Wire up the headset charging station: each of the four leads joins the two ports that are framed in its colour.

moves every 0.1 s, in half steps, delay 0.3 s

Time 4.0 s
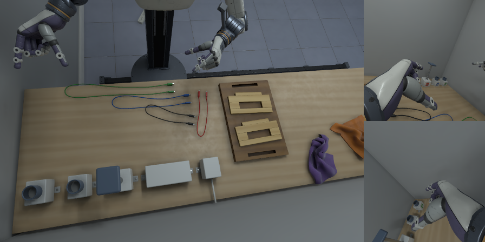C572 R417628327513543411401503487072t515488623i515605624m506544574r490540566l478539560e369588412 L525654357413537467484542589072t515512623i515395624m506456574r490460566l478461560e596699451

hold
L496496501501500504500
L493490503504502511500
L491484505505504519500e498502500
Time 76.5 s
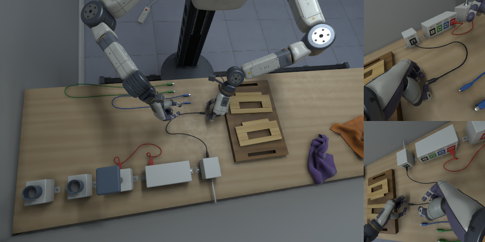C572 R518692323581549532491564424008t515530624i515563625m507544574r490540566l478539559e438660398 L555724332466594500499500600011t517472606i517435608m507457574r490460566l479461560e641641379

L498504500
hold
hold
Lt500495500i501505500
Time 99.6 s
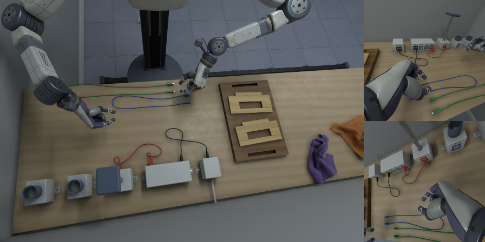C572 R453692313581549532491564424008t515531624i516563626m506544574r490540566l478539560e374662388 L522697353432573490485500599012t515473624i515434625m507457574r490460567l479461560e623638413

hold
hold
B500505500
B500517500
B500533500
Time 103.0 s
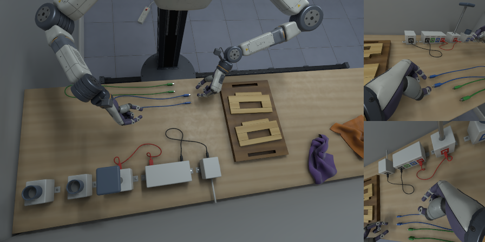C572 R479692317581549532491564424008t515531624i516563626m506544574r490540566l478539560e400662392 L545713356432573490486500599012t515473624i515434625m507457574r490460567l479461560e646649414

L458534495
L465534494
L476528496e477520482
L484518497e484512487
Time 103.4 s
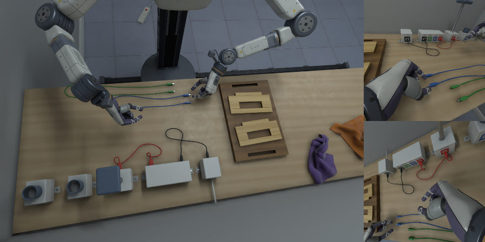C572 R479692317581549532491564424008t515531624i516563626m506544574r490540566l478539560e400662392 L539717355432573491487501599012t515473624i515434625m507457574r490460567l479461560e641654410

L494510499
hold
L500500500
hold
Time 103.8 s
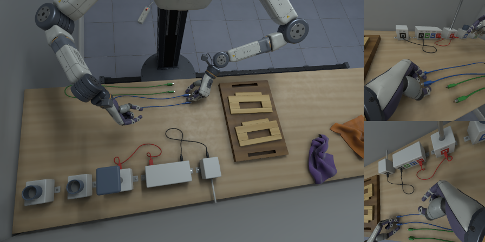C572 R479692317581549532491564424008t515531624i516563626m506544574r490540566l478539560e400662392 L534723354432573490487501599012t515473624i515434625m507457574r490460567l479461560e636659407

hold
Lt500496500i500504500
hold
Lt500496500
Lt500496500i500504500
Li500504500
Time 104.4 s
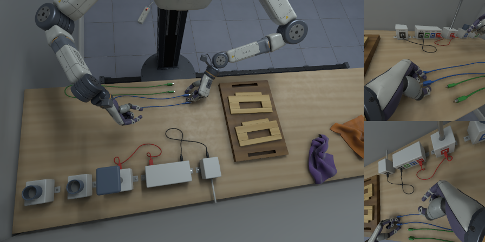C572 R479692317581549532491564424008t515531624i516563626m506544574r490540566l478539560e400662392 L533723354432573490487501599010t515471624i515436625m507457574r490460567l479461560e636660407

Lt500497500i500504500
Lt500497500i501504500
Lt500496500i501504500
Li501504500
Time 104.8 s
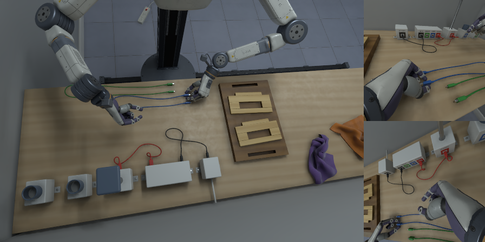C572 R479692317581549532491564424008t515531624i516563626m506544574r490540566l478539560e400662392 L533723354432573490487501599004t515467624i516440625m507457574r490460567l479461560e636660407

Lt500499500i500501500
Lt501494498i501507498m499500499r500500498l500500499
Lt501487495i502513494m500500497r500500497l501500497
Lt502484494i503516493
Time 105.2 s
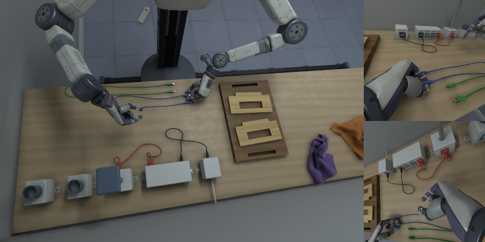C572 R479692317581549532491564424008t515531624i516563626m506544574r490540566l478539560e400662392 L533723354432573490487501599000t515465624i516443626m507457574r490460567l479461560e636660407

Lm500500497r500500497
Lt501484494i502516494m500500497r500500497l501500497
Lm500500497
L500492500m500500497r500500497
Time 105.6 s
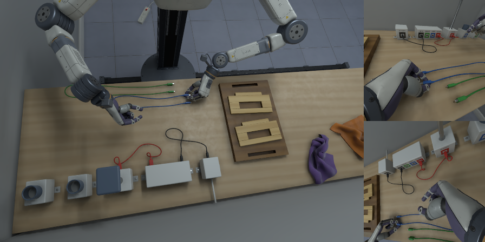C572 R479692317581549532491564424008t515531624i516563626m506544574r490540566l478539560e400662392 L533723354432573490487501599000t515463624i517445625m506456571r490460564l479461558e636660407

L500480500t503484495m500500497r500500497l500500498
L495458493494502499500
L483434481484504499500m500500497r500499497l500500498
L468426462470508499500e490488478
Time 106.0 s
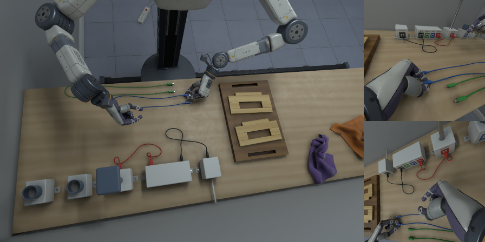C572 R479692317581549532491564424008t515531624i516563626m506544574r490540566l478539560e400662392 L533723354432573490487501599000t514463624i516445625m507456568r490460561l479461555e636660406

L453436445457512501500e474510475
L444454438449514499500t503484494m500499498r499499499l500499499e463532477
L441464433445514501500e456548482
R508500501 L442468433443514500500e454552486
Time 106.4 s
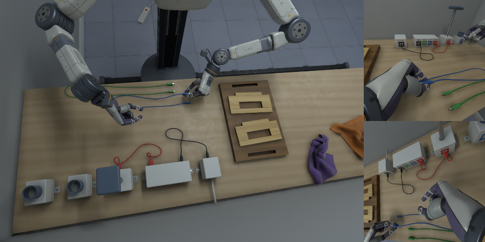C572 R479692317581549532491564424008t515531624i516563626m506544574r490540566l478539560e400662392 L530712351432572485489510599000t515463624i516445625m507456565r490460558l479461553e636657404

R524500504 L443470431443514500500r500499499l500499499e449556489
R541502507 L444470434443514500500e445556490
R559504508 L446472436447514501500
R559504508 L455476446455512500500r500498499l500499499
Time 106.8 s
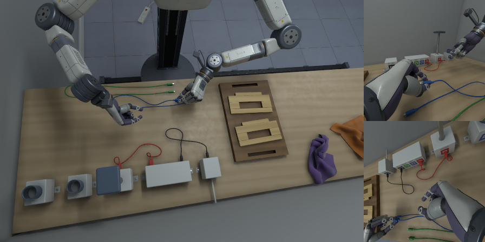C572 R479692317581549532491564424008t515531624i516563626m506544574r490540566l478539560e400662392 L520704338430564468498543590000t515463624i516445625m507455563r490459557l479460552e628663400

R550502507 L466484460467508500500
R528500505 L480490476480504501500
hold
hold
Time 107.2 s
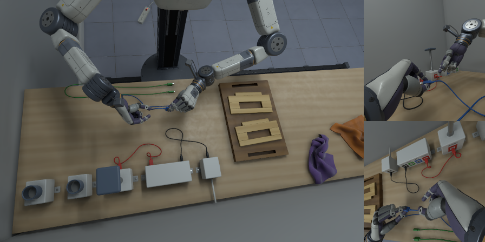C572 R489693318581549533491564424008t515531624i516563626m506544574r490540566l478539560e403665389 L509698325427551455506570571000t515463624i516445625m507455563r490458556l478459551e618673398

R500500500 L502500500500500500500
hold
R502502500500502498500
R507510505499504494500
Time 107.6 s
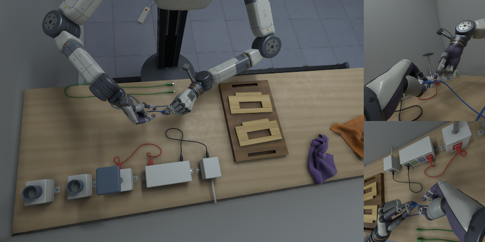C572 R492693319581549532491564424008t515531624i516563626m506544574r490540566l478539560e405665388 L507697322426547452507577564000t515463624i516445625m507455563r490457555l478458550e615675398

R514518511498506487500
R522524514496506485500
R528524513498504487500
R527520511
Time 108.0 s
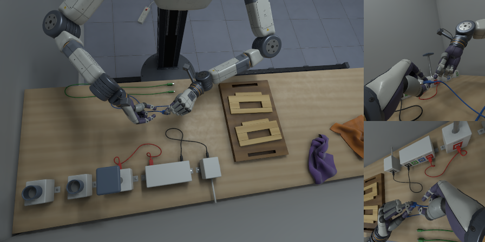C572 R493693319582548531491564424008t515531624i516563626m506544574r490540566l478539560e405666389 L507697322426547452507576564000t515463624i516445625m507455563r490457555l478458550e615675398

R519512505 L500500500
R510506504
hold
hold
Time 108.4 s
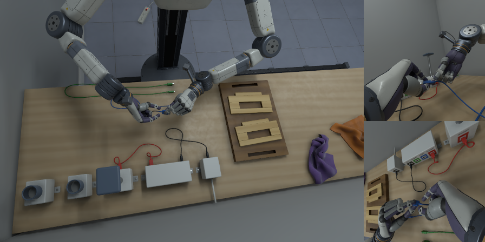C572 R498698322586542529494564423008t515531624i516563626m506544574r490540566l478539560e406670392 L507697322426547452507577564000t515463624i516445625m507455563r490457555l478458550e615675398

hold
R500502500t500504501i500494500
R502502500
Rt500504500i501494500
Rt500506500i501494500
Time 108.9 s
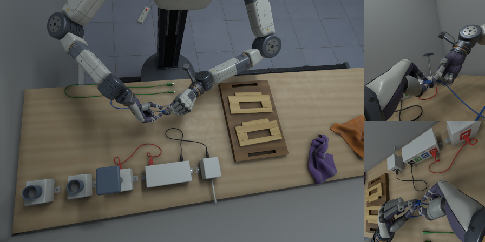C572 R499698322586542529494564423008t515531624i516563626m506544574r490540566l478539560e406670392 L507697322426547452507577564000t515463624i516445625m507455563r490457555l478458550e615675398

R502500500t500506500i500499500
Rt500505500
Rt500506499
Rt500505498i501492498m500499500
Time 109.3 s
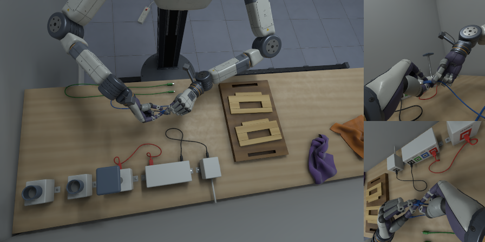C572 R499699322586542529494564423001t515535625i516557626m506544574r490540566l478539560e406671392 L507697322426547452507577564000t515463624i516445625m507455563r490457555l478458550e615675398

Rt501508497i502488497m500499497r500500497l501501498
Rt501508497i502487496m500500497
Rt501507498i502490497m500500497r500500497l501501497
Rt501506498i501492498m500500497r500500497l500500497 Lt502492497i501508497
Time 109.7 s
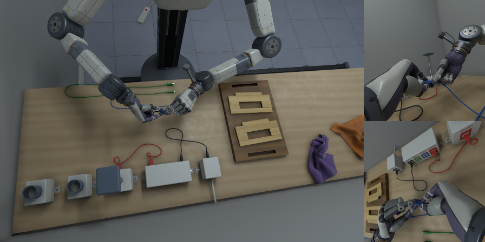C572 R499698322586542529494564423000t515539625i516556626m506544574r490540566l478539560e406671392 L507697322426547452507577564000t515463624i516444625m507455563r490457555l478458550e615675398

Rt501505498i501494498m500500497r500500497 L500500500t499500500i500501500
Rm500500497r500501498l500500498 L507496505t500502500i500498500
Ri501493498 L518488513t500504500i499496500
R500502498498504502500 L544482516502498500500t501509500i499491499m500500502r500501502l500501501
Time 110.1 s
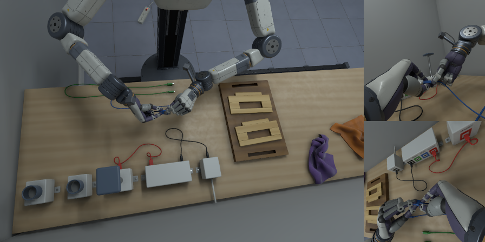C572 R499699322586542529494564423000t515539625i516555626m506544570r490540563l479540557e406671392 L507697322426547452507577564000t515463624i516444625m507455563r490457555l478458550e615675398

R499504494495512503500 L575478515508496503500i499490499m500500504r500504504l501502505e562470529
R500508486492522511500 L599486501515492507500t500505500i499494500m500501504r500501505l500501504e571464537
R502512478489536516500 L607498482523488510500m500501507r500501503l501502506e563466535
R503516472486546522500 L605512465528484513500m500500504r500500506e546486538
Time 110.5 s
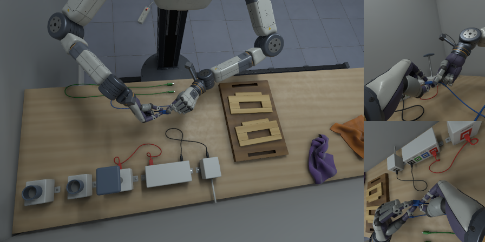C572 R499699322586543527493563423000t515538624i516554626m506544567r490541561l479540555e406671392 L512695324426547452507576565008t515469624i515438625m507455564r490457556l478459551e622673401

R503516468486552524500 L605518455530482513500i500501500m500499504l501501504e533504544
R505516468483554526500 L603522453530482513500m500500502r500501505e524516549
R505514468483554526500 L603522453530482513500m499500502r500500502e517516542
R507516469483554526500t500508498i501493497r499501499 L604522451530482513500m499500502l500500501e515506531
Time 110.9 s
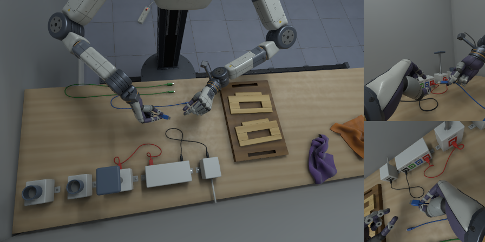C572 R499701317585552507472557423000t515538624i516554626m506544567r490541561l479540555e406671392 L529694322427549453498568574013t515472624i515433625m507456570r490459561l478461557e630668406

R506518466483554526500i501492497l500501499 L604522451530482513500m500500502e518490515
R508518467483556526500t501509498i502491497m500501499r500501498 L604522451531482511500m500500502e520474503
R508520467483556526500t501509497m500501498r500501498l500501498 L602524453531482511500e522462492
R510518467483554526500t501509497m500500497r500501498 L600522452529482511500e519452483
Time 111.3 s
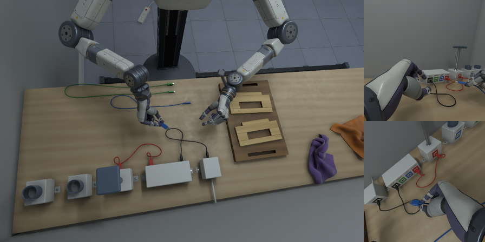C572 R500705309570565470435540435000t515538624i516554626m506544567r490541560l479540555e419680388 L551699312427552455482548586013t515472624i515434625m506456572r490460566l479461559e635670415

R510520465483554528500m500500498r500501498l500501498 L597522454528484513500e518446477
R511522461483554528500m500500498 L582516461523486510500e512452476
R512524455483556526500 L560512472517490507500e507466481
R511530445484548522500e623508479 L533508483510494504500e504480489
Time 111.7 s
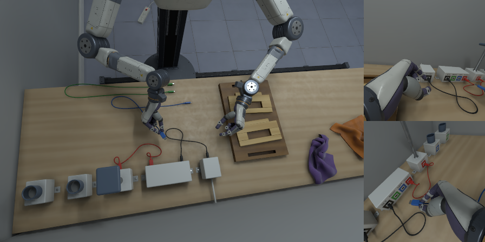C572 R500708302543569442411522459000t515538624i517554626m506544565r490542558l478541553e436685383 L570703303428555457469529590012t514472624i515434625m506456574r490460566l478461560e638663413

R514536433489536518500e619498482 Le501492494
R511538437494522511500
R507528448
R501520470
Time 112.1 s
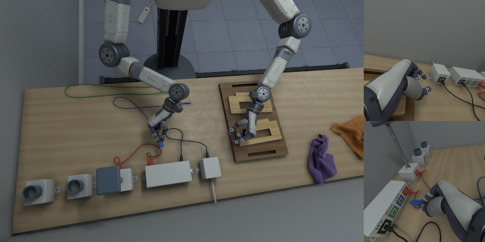C572 R501712294514567427401506487000t515538624i517554626m506544564r490543557l478542552e453686379 L580705298428555459462519591012t514472624i515434625m506456574r490460566l478461560e639658410

R500508486500500500500t501508498i501492497
Rt500505499i500494498m500500501r500499501l501499501
Rm500500503r500499502l501499502
hold
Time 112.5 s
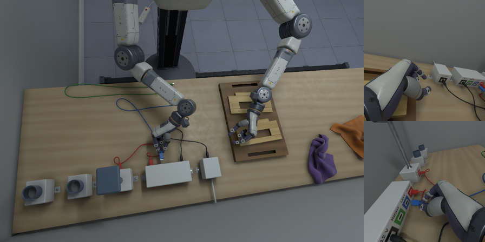C572 R502718284503565424400500497000t515538624i517554626m506544564r490543557l478542552e466684376 L581706298428556459462518591012t514472624i515434625m506456574r490460566l478461560e639658410

Rt501506498m500500503r500500502
R498502498500500498500
R501504496501502496500
R501506496501502494500
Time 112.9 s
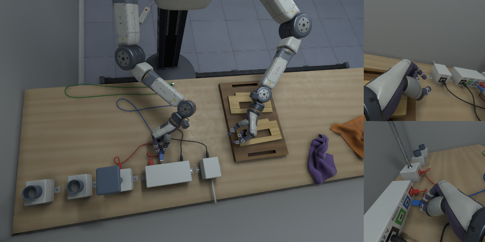C572 R502718283503565424400500497000t514538625i516554626m506544566r490542559l479541553e466684376 L581705298428556459462518591012t514472624i515434625m506456574r490460566l478461560e639658410

R503504494
R501504494
R501502492500500498500
R501500492
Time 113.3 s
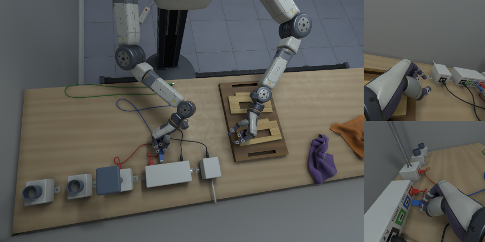C572 R502719283503565424400502498000t514538625i516554626m506544568r490542560l479541554e467684376 L581705298428556459462518591012t514472624i515434625m506456574r490460566l478461560e639658410

R502498490
R501498492
R501498492
R501498494
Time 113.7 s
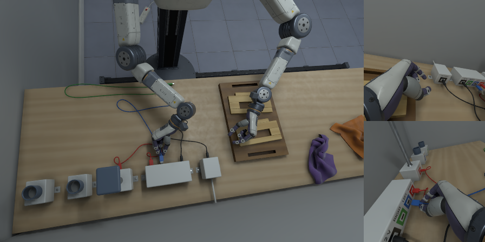C572 R502719281504566425400504498000t514538625i516554626m506544568r490542560l479541554e468683375 L581705298428556459462518591012t514472624i515434625m506456574r490460566l478461560e639658410

R503496494
R503496494
Rt501507498i501492497
Rt502508498i502491497m500500499
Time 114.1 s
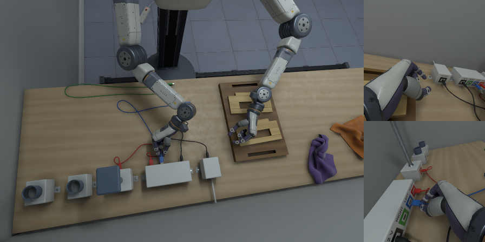C572 R502719280504566425400504498000t514539624i516554626m506544568r490542560l479541554e468683375 L581705298428556459462519591012t514472624i515434625m506456574r490460566l478461560e639658410

Ri502490497r499500499
Rt502509498m500500498r499500498l500500499
R503500494t502509497m500500497l500500498
R504500489i502489496r500501498
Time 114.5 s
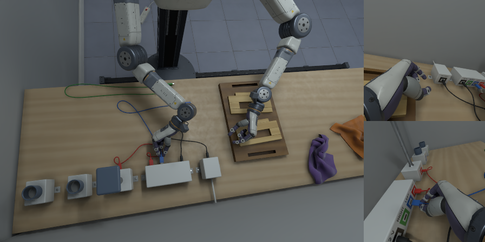C572 R503719280504566425400504498000t514539624i516554626m506544567r490542560l479541554e469683375 L581705298428556459462519591012t514472624i515434625m506456574r490460566l478461560e639658410

R507498485l500501499
R507498483
R507498481 L502502498502500500500
R510498477
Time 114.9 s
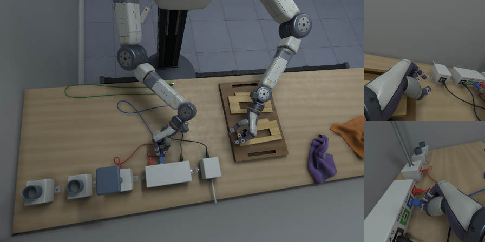C572 R503719280504566425400504498000t514540624i517555626m506544564r490542558l478541552e470682374 L581705298428556459462519591012t514472624i515434625m506456574r490460566l478461560e639658410

R510498475
R510500475
R512496478
R512496480498498500500 L501504496
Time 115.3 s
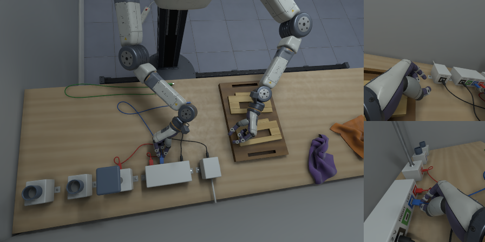C572 R503718279504566425400504498000t514540624i517555626m506544564r490543557l478542552e471681374 L581705298428556459462518591012t514472624i515434625m506456574r490460566l478461560e640657410

R512498480
hold
hold
R506498487
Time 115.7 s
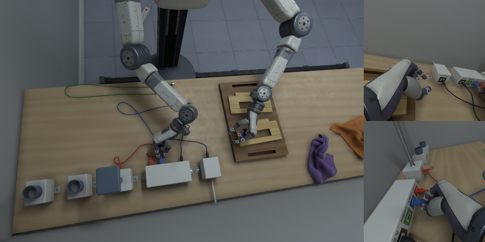C572 R503719278503566425400504499000t513542623i516557627m506544564r490543557l478542552e473680373 L581705299428556459462518591012t514472624i515434625m506456574r490460566l478461560e640657410

R503498492
R500498498
R500496502
R499496504
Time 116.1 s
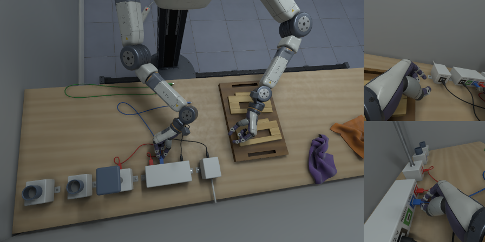C572 R503719278503566425400504499000t513542623i516557627m506544564r490543557l478542552e473680373 L581705298428556459462518591012t514472624i515434625m506456574r490460566l478461560e640657410

R499496506
hold
hold
hold
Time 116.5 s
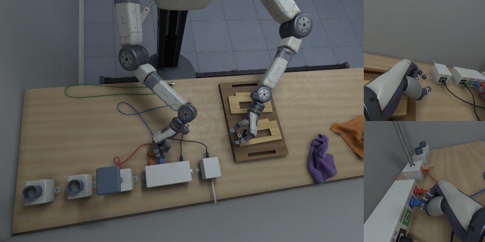C572 R503718278504566425400504498000t515541624i517556627m506544564r490543557l478542552e470682374 L581705298428556459462518591012t514472624i515434625m506456574r490460566l478461560e640657410

Rt501506498i501490497l500499500 L495494528503504496500
Rt500500499i499497498m500499504r500500502l500500501 L492486559507508495500
R502498502t500493500i499505499m500500506r500498506l501499504 L487476601512512490500
R501496504t500491500i498508499m500500506r500498508l501498507 L482472629516516489500
R500484514t500490500i499509499 L477470644518520487500
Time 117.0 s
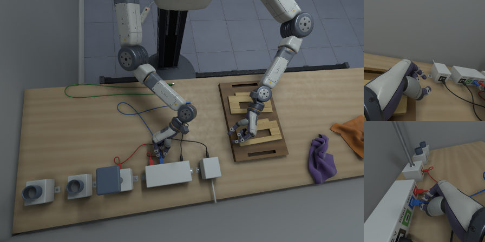C572 R503718279504566425400504498000t515540624i517555626m506544564r490543557l478541552e470682374 L580705300428557461463517591012t514472624i515434625m506456574r490460566l478461560e640657410

R497468530500498500500t500495501i499506500m500500502r500499503e467508504 L477472646520522487500
R487446551503490496500i500502500m500500502r500500501e431516512 L478472640518522487500
R476432567508478491500m500500502l500500501e401520521 L480474630518520489500
R464438567513464484500i500499500m500500502e379520530 L484480603514516490500
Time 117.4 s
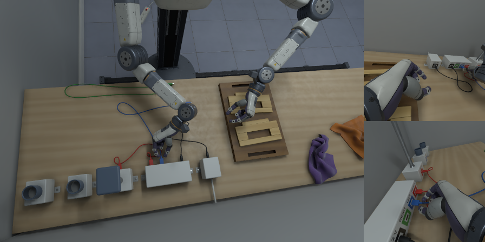C572 R503717280504566425400504498007t515531624i515563625m506544571r490541565l479539559e469682374 L577700324429566474474510596012t514472624i515434625m506456574r490460566l478461560e650640418

R460456556518452481500m500500502e372510535 L488486569509510493500
R458474542520446479500e374500537 L494494534505506497500e504482513
R460478534520444479500e378490538 Le501494506
R462480532518446479500e386482537
